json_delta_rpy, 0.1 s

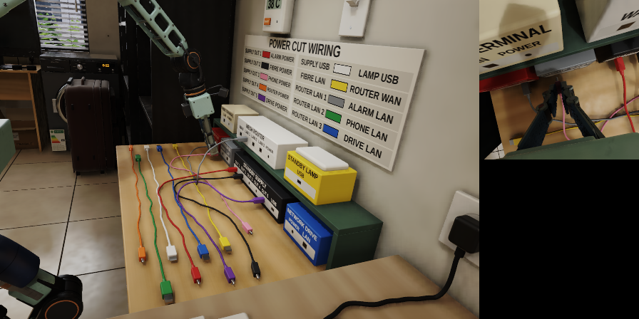R 601 284 783, 32 0 -95, 0 -100 0, 11. Camera 307 -653 1129, 36 86 -36, 93 -36 8

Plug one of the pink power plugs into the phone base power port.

{"arm": {"position": {"x": 2.0, "y": -0.2, "z": -1.0}, "grip": 0.00}}
